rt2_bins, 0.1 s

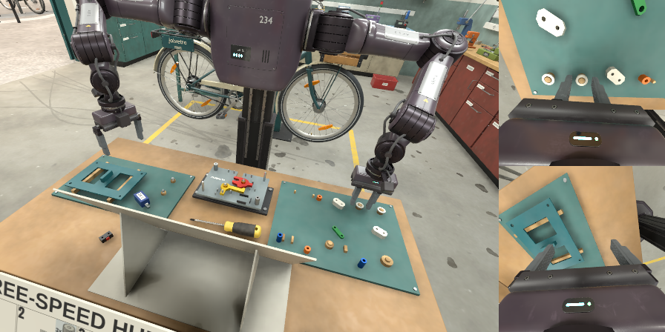R 350 -352 96, -1 0 -100, -94 34 1, 110. L 303 424 24, 0 0 -100, -7 -100 0, 38. Base. Camera 905 165 548, -78 -14 -61, -24 97 8

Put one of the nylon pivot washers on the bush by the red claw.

0 128 128 128 128 128 128 0 128 128 128 128 129 128 226 128 128 128
